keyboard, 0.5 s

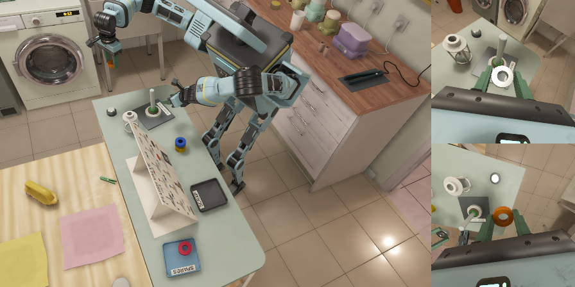R -380 970 1220, 0 100 0, -80 0 60, 40. L -108 1070 1113, -61 63 47, 61 1 79, 45. Base. Camera 1241, 8 78 62, 99 -11 0

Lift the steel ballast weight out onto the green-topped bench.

R> x6 L> d36 f102 s19 q5 x8
